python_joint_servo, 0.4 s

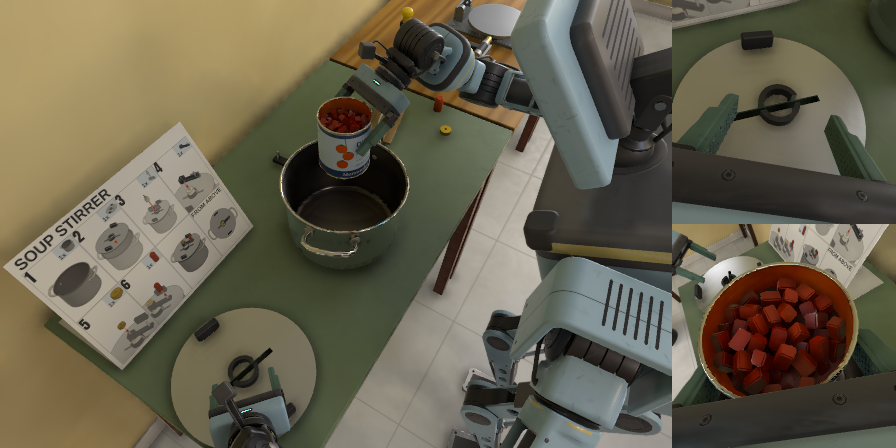R joints 94 22 -43 105 -109 76 4, 548 9 266, 36 73 -58, 90 -44 0, 101. L joints 29 59 14 96 -82 71 -48, 513 459 84, 56 -57 -60, -71 -70 0, 85. Torso joints 417. Base. Camera 254 633 906, 27 -53 -80, -89 -45 0
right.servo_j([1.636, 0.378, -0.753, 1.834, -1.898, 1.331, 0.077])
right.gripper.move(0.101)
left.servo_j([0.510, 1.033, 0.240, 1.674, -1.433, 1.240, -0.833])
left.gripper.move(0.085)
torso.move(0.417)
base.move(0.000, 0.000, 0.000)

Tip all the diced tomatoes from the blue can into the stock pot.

right.servo_j([1.631, 0.383, -0.746, 1.845, -1.897, 1.325, 0.081])
right.gripper.move(0.093)
left.servo_j([0.507, 1.032, 0.243, 1.675, -1.433, 1.240, -0.833])
